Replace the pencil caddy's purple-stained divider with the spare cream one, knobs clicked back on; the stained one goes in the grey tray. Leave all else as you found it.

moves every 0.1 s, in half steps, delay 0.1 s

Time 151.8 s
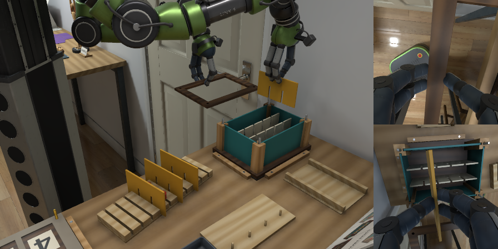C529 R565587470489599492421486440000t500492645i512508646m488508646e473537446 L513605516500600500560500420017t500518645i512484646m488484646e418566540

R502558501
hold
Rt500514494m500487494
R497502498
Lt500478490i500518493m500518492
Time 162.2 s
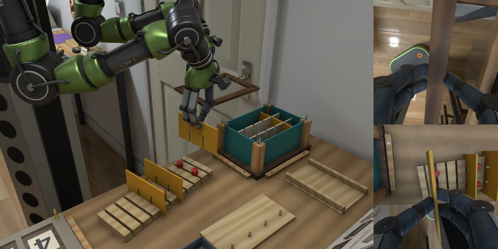C529 R511597437489599488430484430000t500492645i512507647m488507646e426565432 L513605516500600500560500420017t500518645i512484646m488484646e418566540

R642464584501512498500
R639466585501512498500
R639466585501512498500
R636472582501512498500
R633484577501510498500
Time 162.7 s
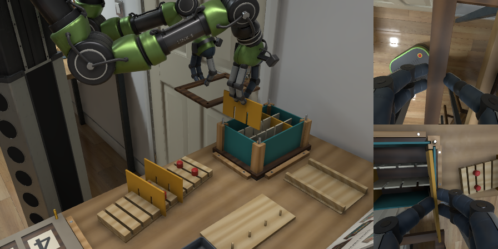C529 R541590455487599490424484437000t500492645i512507647m488507646e455553439 L513605516500600500560500420017t500518645i512484646m488484646e418566540

R605510561500508497500
R563542536
R523554516
R503540500
hold
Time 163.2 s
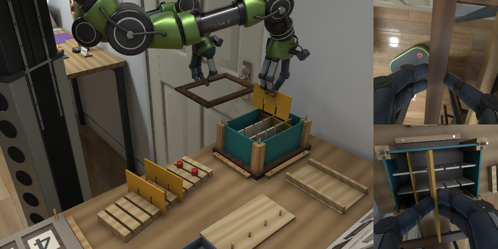C529 R558595465487599490422483440000t500492645i512507647m488507646e466544444 L513605516500600500560500420017t500518645i512484646m488484646e418566540

hold
R497502498
hold
hold
hold
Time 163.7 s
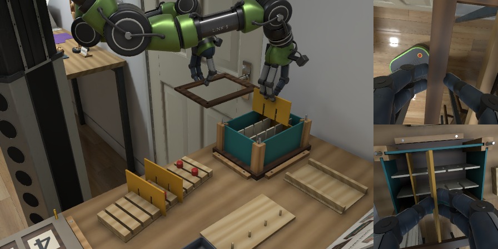C529 R558596465488599490422484440000t500492645i512507647m488507646e466544444 L513605516500600500560500420017t500518645i512484646m488484646e418566540

R495500496501500498500
R494502495
R494510495502500497500
R497518498
R497530498
